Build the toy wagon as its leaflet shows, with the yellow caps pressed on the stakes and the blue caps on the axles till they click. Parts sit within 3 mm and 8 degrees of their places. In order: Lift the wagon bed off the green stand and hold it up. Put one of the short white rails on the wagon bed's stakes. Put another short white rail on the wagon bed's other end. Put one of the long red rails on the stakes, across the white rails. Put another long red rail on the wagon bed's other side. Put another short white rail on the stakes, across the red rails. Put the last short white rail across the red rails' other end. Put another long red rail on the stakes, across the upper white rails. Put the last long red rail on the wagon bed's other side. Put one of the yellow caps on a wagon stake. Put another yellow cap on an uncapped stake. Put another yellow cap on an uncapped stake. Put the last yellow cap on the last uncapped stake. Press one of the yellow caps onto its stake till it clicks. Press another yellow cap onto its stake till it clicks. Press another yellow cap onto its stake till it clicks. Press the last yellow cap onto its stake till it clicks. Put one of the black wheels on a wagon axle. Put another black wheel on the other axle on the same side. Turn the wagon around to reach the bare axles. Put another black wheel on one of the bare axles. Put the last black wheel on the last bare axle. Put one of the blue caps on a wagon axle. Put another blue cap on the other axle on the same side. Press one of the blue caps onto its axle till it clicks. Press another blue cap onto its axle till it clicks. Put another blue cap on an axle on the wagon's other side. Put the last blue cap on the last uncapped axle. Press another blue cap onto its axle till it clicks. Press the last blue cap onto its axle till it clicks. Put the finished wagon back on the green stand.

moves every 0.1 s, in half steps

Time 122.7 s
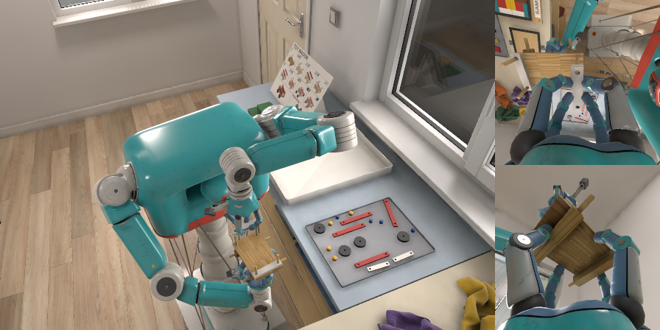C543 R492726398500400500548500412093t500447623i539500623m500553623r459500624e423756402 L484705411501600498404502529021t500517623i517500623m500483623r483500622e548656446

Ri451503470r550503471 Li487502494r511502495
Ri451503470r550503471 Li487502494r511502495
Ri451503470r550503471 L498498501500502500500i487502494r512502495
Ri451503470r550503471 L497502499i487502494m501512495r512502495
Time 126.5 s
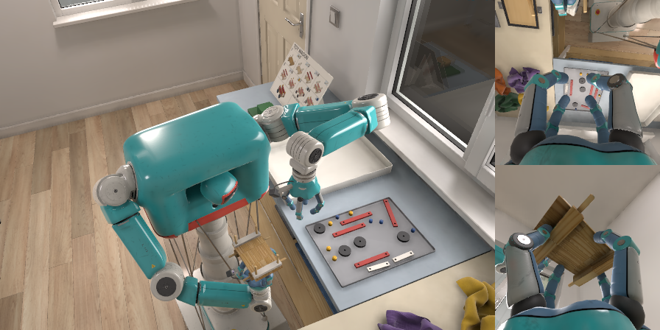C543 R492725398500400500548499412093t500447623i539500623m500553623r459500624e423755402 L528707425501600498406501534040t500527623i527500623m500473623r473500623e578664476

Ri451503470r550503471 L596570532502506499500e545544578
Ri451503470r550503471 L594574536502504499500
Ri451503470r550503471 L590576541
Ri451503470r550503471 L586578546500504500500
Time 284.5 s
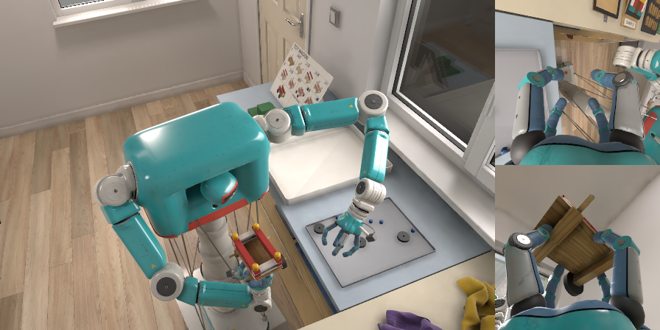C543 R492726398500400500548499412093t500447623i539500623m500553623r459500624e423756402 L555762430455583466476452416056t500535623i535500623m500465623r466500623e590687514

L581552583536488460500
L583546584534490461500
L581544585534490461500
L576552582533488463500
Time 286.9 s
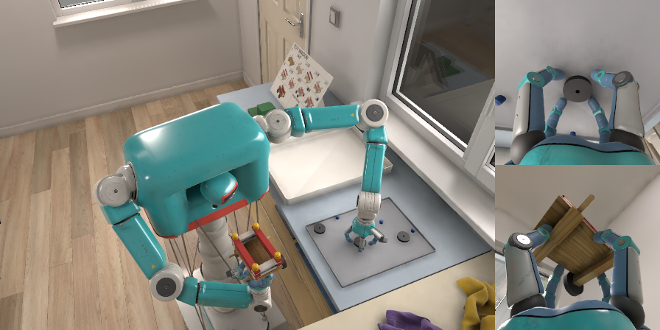C543 R492726398500400500548499412093t500447623i539500623m500553623r459500624e423756402 L584797459500600500477500403056t500535623i535500623m500466623r466500623e591694513

Lt500495500i495500500m500504500r504500501
hold
Lt500495500i495500500m500504500r504500500
Lt500495500i495500500m500504500r505500500
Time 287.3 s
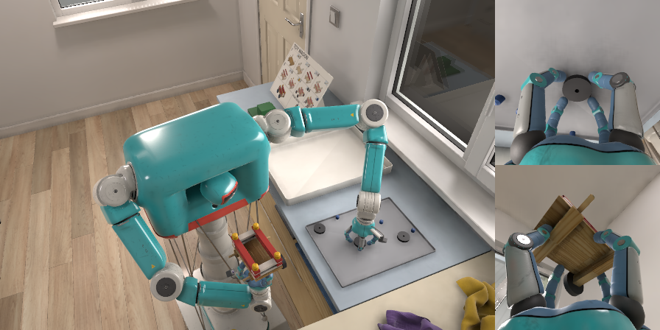C543 R492726398500400500548499412093t500447623i539500623m500553623r459500624e423756402 L584797459500600500477500403048t500530623i531500623m500469623r467500623e591694513

Lt500496500i495500500m500504500r505500500
Lm500504500r505500500
Lr505500500
Lt500495498i493500498m500507498r506500498
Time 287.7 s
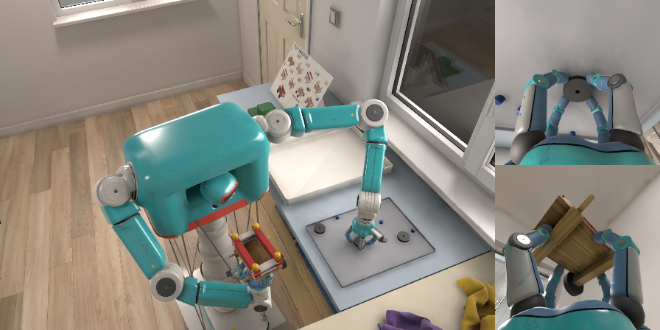C543 R492726398500400500548499412093t500447623i539500623m500553623r459500624e423756402 L584797459500600500477500403042t500527623i527500623m500472623r471500623e591694513

Lt500490496i486500494m500514495r513500495
Lt500486494i480500491m500520492r518500492
L498484501m500519492r517500493
L497456499i482500493
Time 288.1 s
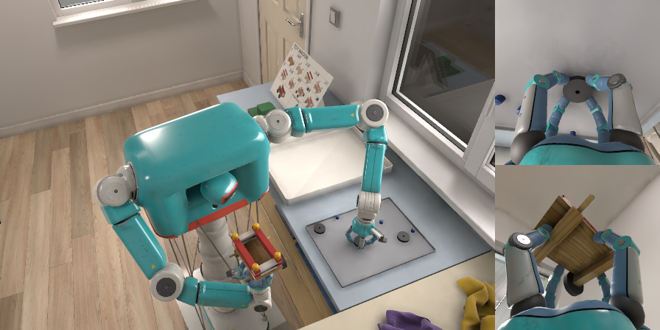C543 R492726398500400500548500412093t500447623i539500623m500553623r459500624e423756402 L584796459500600500477500403038t500525622i525500622m500473622r473500622e591694513

L483428492497498507500
L460410483493496519500m500518493
L433412472489494531500
Ri451501471r549501471 L411428461486492543500
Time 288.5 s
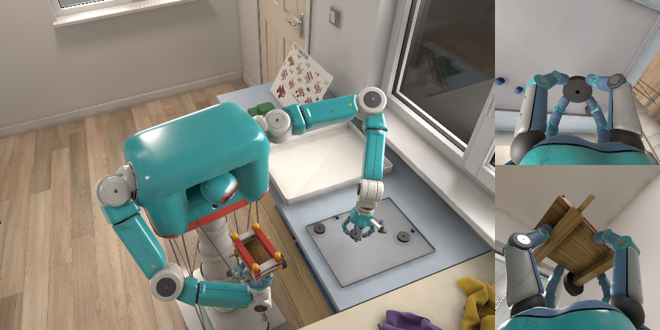C543 R492726398500400500548499412093t500447623i539500623m500553623r459500624e423756402 L575779456488599495480493402038t500525622i525500622m500473622r473500622e589686518

L400440454483492550500
L400440451481492551500e501496497
L405436451482492553500e502500492
L408432448481492554500e502508489
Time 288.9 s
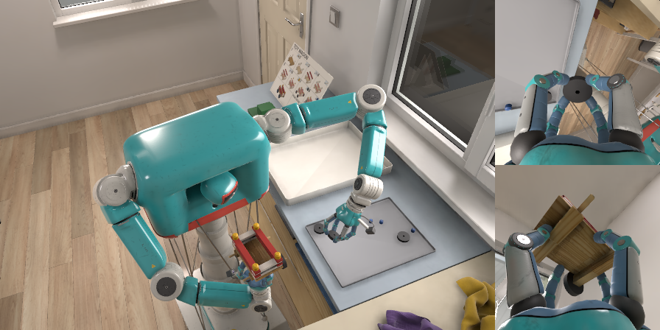C543 R492725398500400500548499412093t500447623i539500623m500553623r459500624e423755402 L553766445453586482492475403038t500525622i525500622m500473622r473500622e589685518

L411428446480490557500
L416422446480490557500
L422418448480490557500
L427416452479490559500
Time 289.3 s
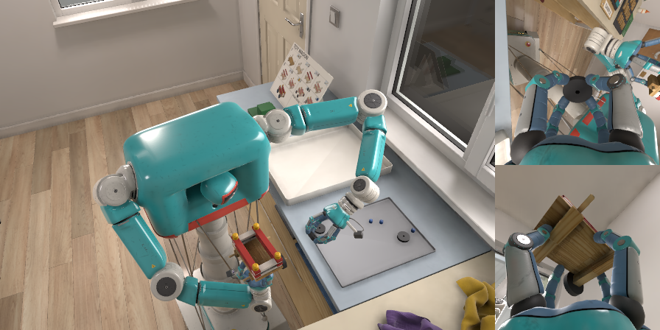C543 R492726398500400500548499412093t500447623i539500623m500553623r459500624e423756402 L535749433425557466512462408038t500525622i525500622m500473622r473500622e590689516

L430414460479490562500
L434414469479490559500
L435424474481490554500
L430438470483492547500
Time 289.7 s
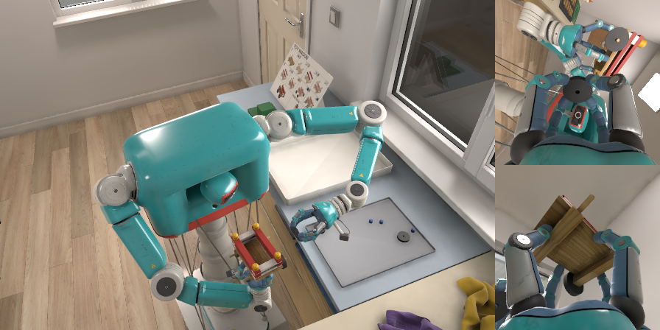C543 R492726398500400500548499412093t500447623i539500623m500553623r459500624e423756402 L520731425412515455536459416038t500525622i525500622m500473622r473500622e590701514

Ri451501471r549501471 L431456469488494532500
Ri451501471r549501471 L440476471496498515500
Ri451501471r549501471 L456490481
Ri451501471r549501471
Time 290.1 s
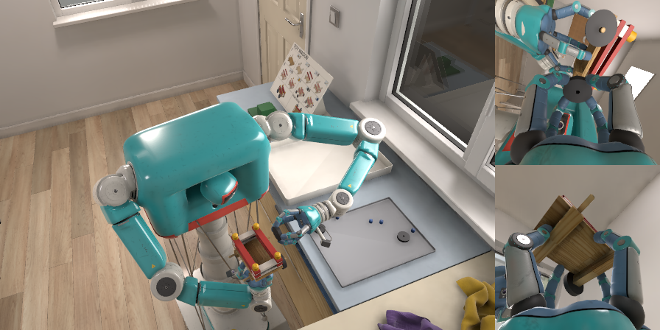C543 R492726398500400500548500412093t500447623i539500623m500553623r459500624e423756402 L507724418412500453544461419038t500525622i525500622m500473622r473500622e590711506

Ri451501471r549501471 L496498501
Ri451501471r549501471
Ri451501471r549501471
Ri451501471r549501471
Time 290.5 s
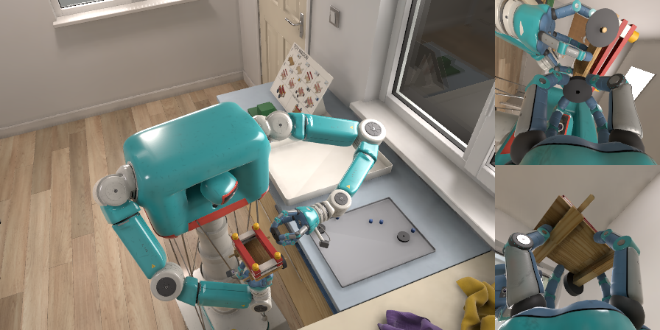C543 R492726398500400500548499412093t500447623i539500623m500553623r459500624e423756402 L507724418412500453544461419038t500525622i525500622m500473622r473500622e589711505

Ri451501471r549501471
Ri451501471r549501471
Rt500542490i451501471r549501471 L494498499500498500500
Ri451501471r549501471 L491498497
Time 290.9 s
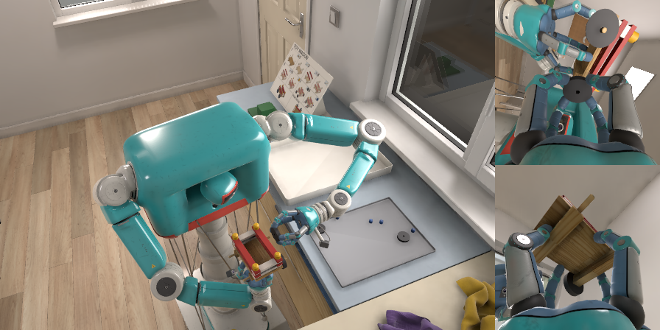C543 R492726398500400500548499412093t500447623i539500623m500553623r459500624e423756402 L507725418412500452544461419038t500525622i525500622m500473622r473500622e589711505

Ri451501471r549501471 L487498494
Ri451501471r549501471 L484498494
Ri451501471r549501471 L483496492
Ri451501471r549501471 L484496494
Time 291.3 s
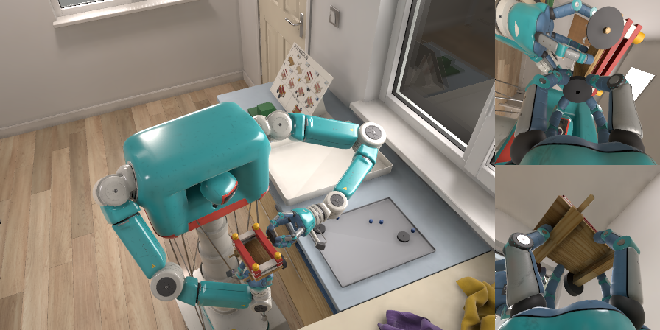C543 R492726398500400500548499412093t500447623i539500623m500553623r459500624e423756402 L504724416412500452544461419038t500525622i525500622m500473622r473500622e589712502

Ri451501471r549501471 L491498497
Ri451501471r549501471 L496498501
Ri451501471r549501471
Ri451501471r549501471
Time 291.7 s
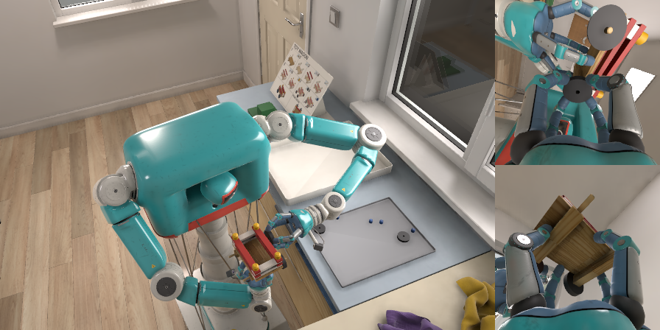C543 R492726398500400500548499412093t500447623i539500623m500553623r459500624e423756402 L503725416412500452544461419038t500525622i525500622m500473622r473500622e589713501

Ri451501471r549501471 L496496501i483501492m501518492r516501494
Ri451501471r549501471 L487496494
Ri451501471r549501471 L479498490
Ri451501471r549501471 L486498493
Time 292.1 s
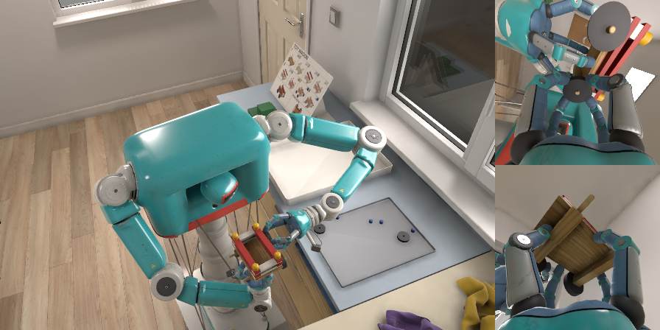C543 R492726398500400500548499412093t500447623i539500623m500553623r459500624e423756402 L500724414412500452544461419038t500525622i525500622m500474622r473500622e588714499

Ri451501471r549501471
Ri451501471r549501471
Ri451501471r549501471
Ri451501471r549501471 L498498501
Ri451501471r549501471 Lt500491497i487501495m501514495r512501496
